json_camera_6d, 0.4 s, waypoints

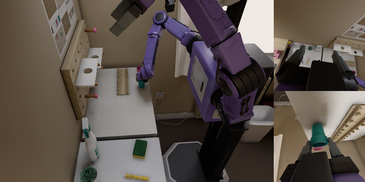R 34 -86 1447, -14 16 98, -97 18 -17, 57. L -58 -197 579, -69 56 45, -6 -67 74, 94. Base. Camera 1723, -2 -74 -67
{"right": {"position": [0.034, -0.086, 1.447], "rotation": [0.199, 0.972, -0.126, -0.970, 0.177, -0.169], "gripper": 0.057}, "left": {"position": [-0.058, -0.197, 0.579], "rotation": [-0.717, -0.488, -0.497, -0.062, -0.666, 0.744], "gripper": 0.094}, "base": [0.000, 0.000, 0.000]}

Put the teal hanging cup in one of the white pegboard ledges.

{"right": {"position": [-0.064, -0.192, 1.368], "rotation": [0.450, 0.892, -0.026, -0.811, 0.397, -0.429], "gripper": 0.047}, "left": {"position": [-0.058, -0.197, 0.579], "rotation": [-0.717, -0.488, -0.497, -0.062, -0.666, 0.744], "gripper": 0.094}, "base": [0.000, 0.000, 0.000]}
